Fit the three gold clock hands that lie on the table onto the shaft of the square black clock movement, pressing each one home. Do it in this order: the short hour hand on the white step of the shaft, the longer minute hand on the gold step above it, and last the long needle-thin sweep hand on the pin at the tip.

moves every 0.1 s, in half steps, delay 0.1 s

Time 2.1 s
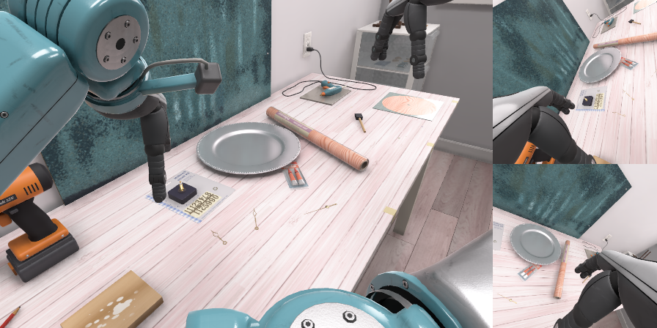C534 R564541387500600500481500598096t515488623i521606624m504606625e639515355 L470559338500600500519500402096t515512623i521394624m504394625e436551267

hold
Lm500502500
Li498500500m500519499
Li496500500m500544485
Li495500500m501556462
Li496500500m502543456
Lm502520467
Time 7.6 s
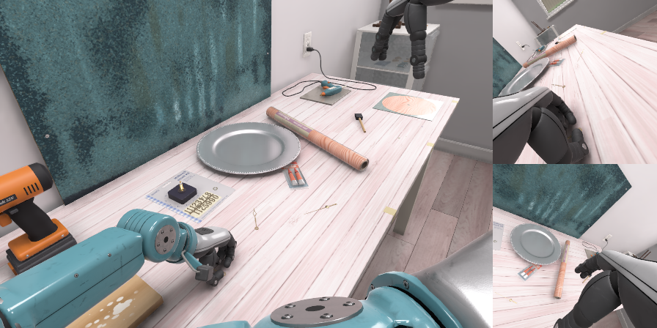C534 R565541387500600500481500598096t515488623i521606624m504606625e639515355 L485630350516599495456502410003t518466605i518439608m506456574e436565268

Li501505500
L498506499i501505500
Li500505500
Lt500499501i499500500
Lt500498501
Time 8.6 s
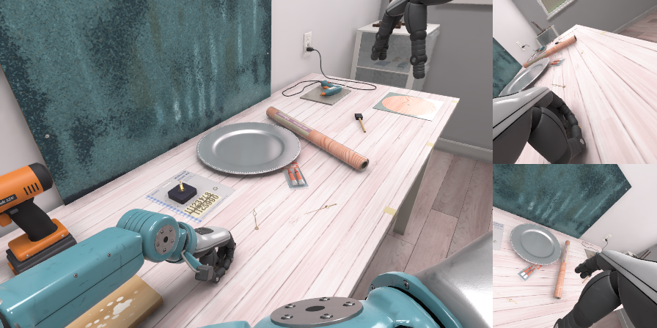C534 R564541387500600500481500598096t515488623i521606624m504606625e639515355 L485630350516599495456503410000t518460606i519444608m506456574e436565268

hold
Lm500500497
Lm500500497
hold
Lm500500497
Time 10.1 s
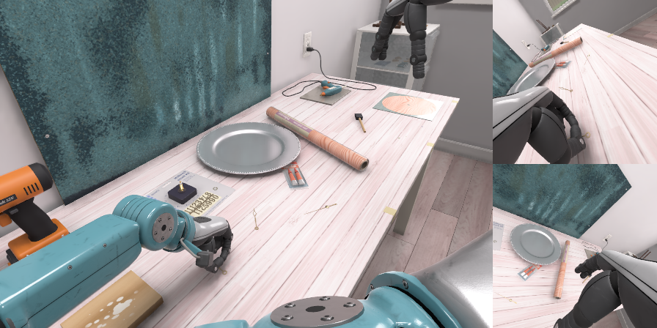C534 R564541387500600500481500598096t515488623i521606624m504606625e639515355 L484623351516599496461502408000t518459605i519448607m506455564e436563267

L463462576500484500500
L456478591500482500500t500499500i500501499m500500501e508526562
L452488597500482500500m500501502e511522571
L450490599500482500500m500501503
L450492599500482500500i500501500
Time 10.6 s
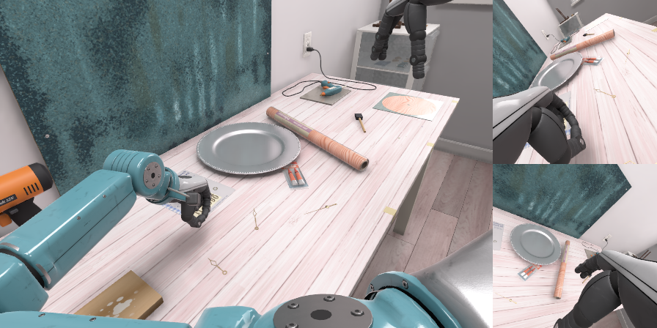C534 R564541387500600500481500598096t515488623i521606624m504606625e639515355 L475615371517599498475502403000t518460605i519448607m506456565e437568280

L450490599502480501500m500500502
L450490599501480503500
L452492597501482503500
L455500592502482501500
L461506575502484501500
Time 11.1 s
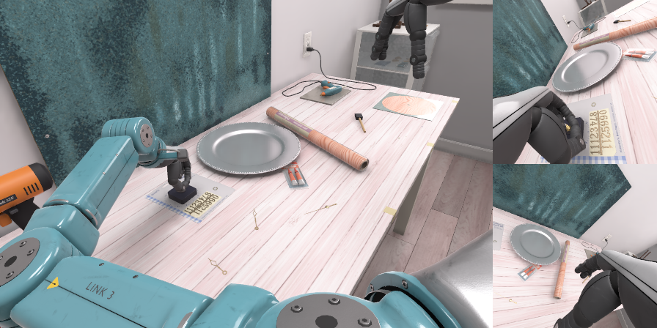C534 R564541387500600500481500598096t515488623i521606624m504606625e639515355 L462612397517598500491501400000t518460605i519447608m506456568e445572302

L478504541
L493502515502496504500
hold
hold
L506502487500510500500
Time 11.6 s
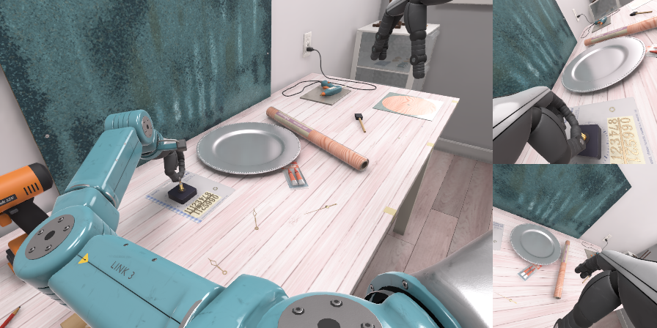C534 R564541387500600500481500598096t515488623i521606624m504606625e639515355 L457613407516599502499502400000t518460605i519447608m506456568e450572311

L514504471500518500500t500501500i500499500m500500502
L520508451500524500500t500505501i499495500m500501503
L528510435500526500500t500507501i499492500m500502504
L536514418500526500500m500501504
L540514409498526499500t500504500m500500502
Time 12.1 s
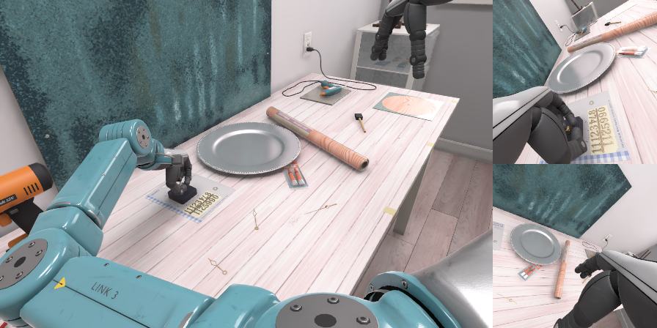C534 R564541387500600500481500598096t515488623i521606624m504606625e639515355 L461614398516599499483502401000t518463606i519443608m507457570e446574303

L542514406498528499500m500499502
L542516406499528497500
L542516406499528497500
L542514406498528499500m500499501
L539514413498528499500
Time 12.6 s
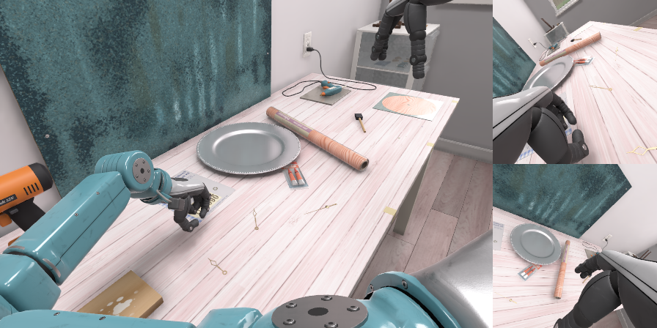C534 R564541387500600500481500598096t515488623i521606624m504606625e639515355 L473619370515599495457502410004t518467606i518439608m507457573e439572284

L534512425498526499500
L524508444498524499500
L517506463498522499500
L507504481
L503502492
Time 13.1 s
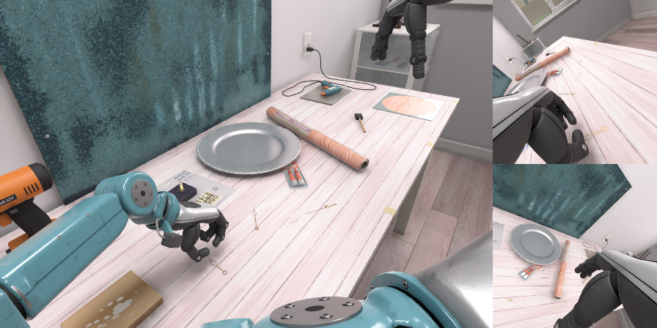C534 R564541387500600500481500598096t515488623i521606624m504606625e639515355 L480621355514599492439502421004t518467606i518439608m507456574e437568273

L501500498500502500500
hold
hold
L509504494
L519510486
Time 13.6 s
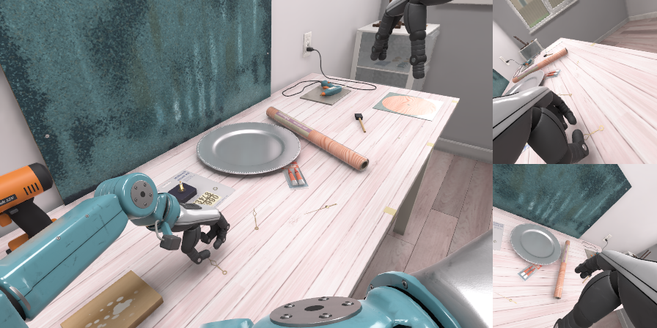C534 R564541387500600500481500598096t515488623i521606624m504606625e639515355 L480621354514599491438502422004t518467606i518439608m507456574e437568273

L526520479
L530526476
L521530482
L510530492
L501522498
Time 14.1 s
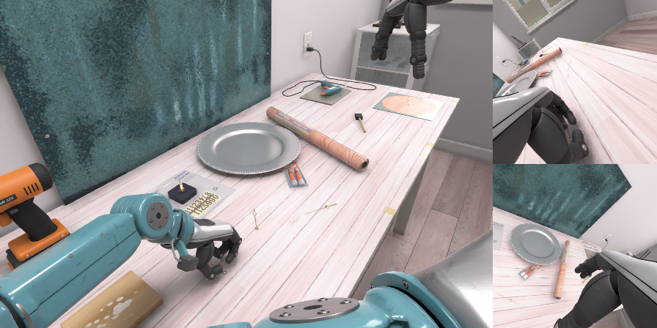C534 R564541387500600500481500598096t515488623i521606624m504606625e639515355 L486627349514599491438502421004t518467606i518439608m507456574e437568271

L499514502e500496504
L500510500e499496502
L500506500
hold
L500504500
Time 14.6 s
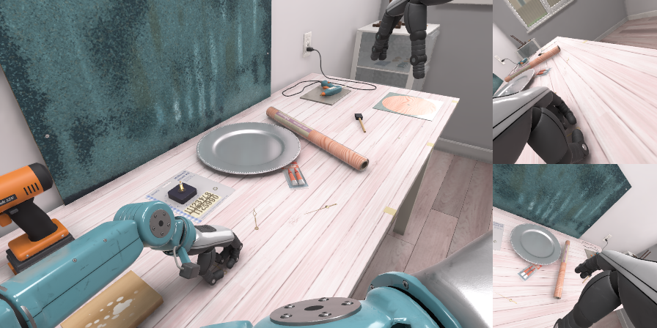C534 R564541387500600500481500598096t515488623i521606624m504606625e639515355 L486630349514599492438502421004t518467606i518439608m507456574e437568271

Lt500496501i501505500
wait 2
Li500505500
Li500505500
Lt500502500i499500500
Lt500501499i500501499m500500499
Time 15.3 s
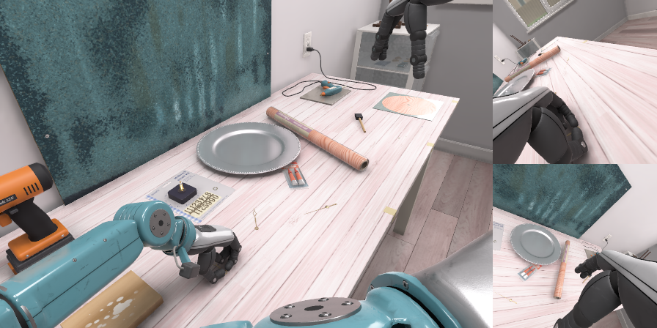C534 R564541387500600500481500598096t515488623i521606624m504606625e639515355 L486630349514599492438502421000t518464606i519445608m507456574e437568271

Lt500498498i500502498m500500497
hold
Li500503499m500500497
Lm500500497
hold
Lm500500497
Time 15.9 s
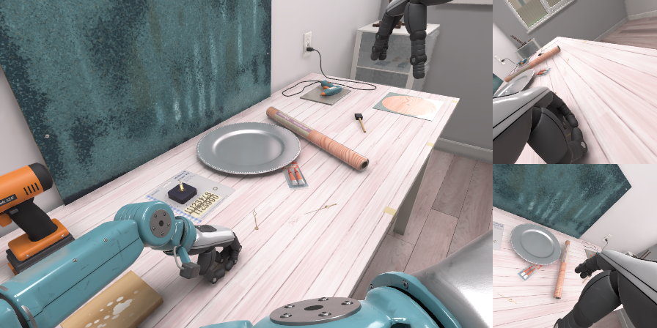C534 R564541387500600500481500598096t515488623i521606624m504606625e639515355 L486630350514599492438502422000t518464605i519445607m507456570e437568271

hold
L498502499m500500497
L498498499
L498496499
L500492500m500499498
L500488500t500498500m499500500
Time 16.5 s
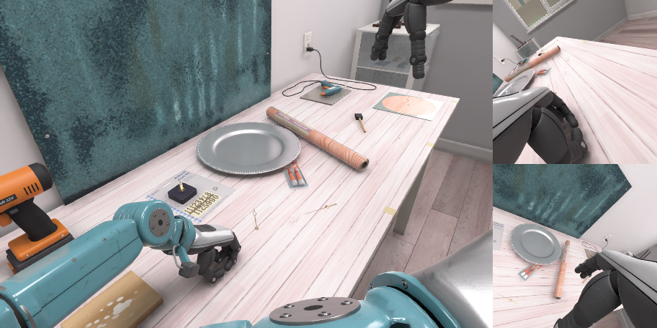C534 R564541387500600500481500598096t515488623i521606624m504606625e639515355 L486630349514599491438502422000t518464605i519445608m507456566e437568271

L499478502501494498500m500500501
L498466506501486498500
L490454520500480500500i500502499m500500502
L477446543500478500500
L467452567498476499500
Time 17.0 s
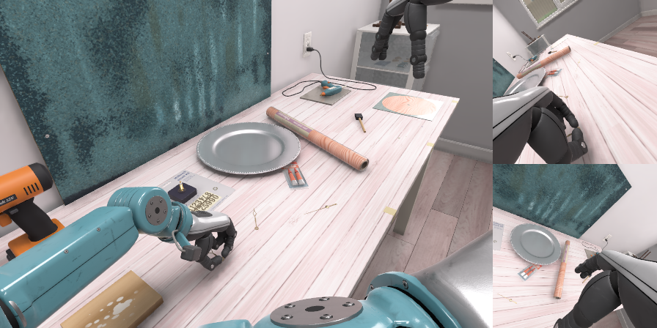C534 R564541387500600500481500598096t515488623i521606624m504606625e639515355 L485621352515599493447502415000t518465606i519446608m507456567e436566270

L456470586500476500500
L451484595500474500500
L449490598500474500500
L448490600502474501500
L448490600501474503500t500497499e523510575
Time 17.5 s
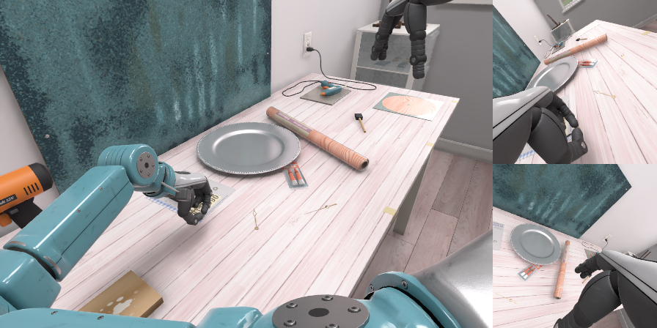C534 R564541387500600500481500598096t515488623i521606624m504606625e639515355 L474615373517598496465502406000t518465606i519446608m506456567e439572284

L448492600501472503500i500503499
L449492601502474501500t500496498m500500499
L451496595502474501500i501504498m500500498
L455502588501474503500
L464510570501476503500t501496498
